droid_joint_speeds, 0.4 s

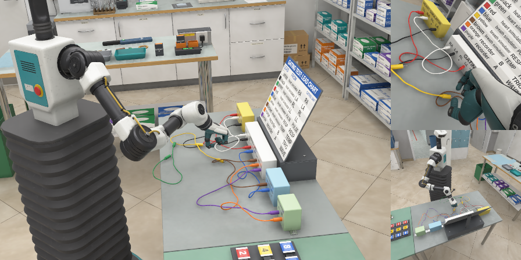R joints -17 48 110 19 -59 47, 388 -451 74, 1 2 -100, 91 -41 0, 9, tips 17 30 106, 18 64 107, 6 43 74, -10 41 66, -21 39 59. Torso joints 451. Base. Camera -957 -1407 969, 70 56 -44, 60 -80 -6

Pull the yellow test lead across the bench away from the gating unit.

[0.13, -0.21, -0.07, 0.21, 0.08, -0.64, 0.90, 0.000, 0.000, 0.000, 0.000, 0.000, 0.000, 0.000, 0.000, 0.000, 0.000, 0.000, 0.000, 0.000, 0.000, 0.000, 0.000, 0.000, 0.000, 0.000]
